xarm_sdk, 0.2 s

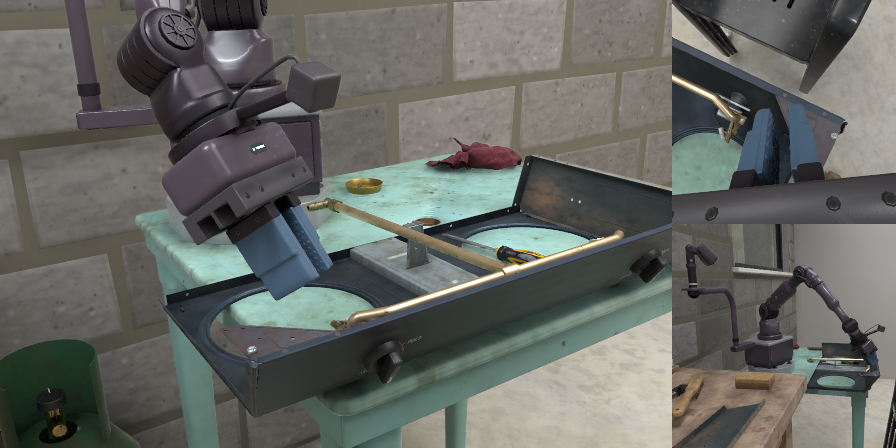R 522 11 126, 34 44 -83, 82 -58 3, 12. Camera 960 -32 307, -93 16 -32, 18 98 -4
arm.set_servo_cartesian([522.1, 10.8, 125.7, 178.1, -33.6, 55.8])
arm.set_gripper_position(111)

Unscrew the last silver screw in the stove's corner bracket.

arm.set_servo_cartesian([539.2, -8.9, 118.7, 179.2, -33.2, 51.3])
